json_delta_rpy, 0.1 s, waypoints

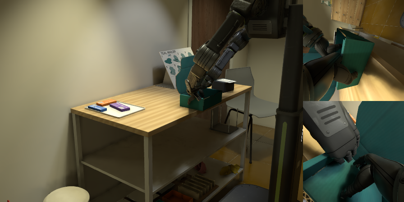R 419 54 829, -2 0 -100, 98 20 -2, 76, tips 12 -5 105, 17 83 105, 3 84 105, -11 84 102, -23 83 88. L 428 133 833, 58 -1 -81, 3 100 0, 4, tips 14 -39 101, 18 -56 104, 4 -55 104, -10 -55 101, -23 -59 92. Base. Camera -521 1587 1339, 62 -73 -27, -76 -64 -1

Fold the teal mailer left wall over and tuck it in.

{"right": {"position": {"x": 5.5, "y": 7.1, "z": -12.1}, "rotation": {"roll": -0.2, "pitch": -0.6, "yaw": -3.7}, "grip": 0.95, "thumb": {"thumb_x": 0.2, "thumb_y": -0.2, "thumb_z": 0.1}, "index": {"index_x": 0.0, "index_y": 0.2, "index_z": 0.0}, "middle": {"middle_x": -0.2, "middle_y": 0.5, "middle_z": -0.3}, "ring": {"ring_x": 0.1, "ring_y": 0.4, "ring_z": 0.0}, "little": {"little_x": -0.2, "little_y": 0.9, "little_z": -0.4}}, "left": {"position": {"x": 0.4, "y": -0.6, "z": -0.2}, "grip": 0.00, "thumb": {"thumb_x": 0.2, "thumb_y": -13.9, "thumb_z": -6.1}, "index": {"index_x": -1.2, "index_y": 9.8, "index_z": -2.7}, "middle": {"middle_x": -0.6, "middle_y": 6.0, "middle_z": -2.1}, "ring": {"ring_x": -0.1, "ring_y": 3.0, "ring_z": -1.0}, "little": {"little_x": 0.0, "little_y": 1.4, "little_z": 0.0}}, "base": {"forward": 0.1, "left": -0.1, "turn_left": 0.0}}
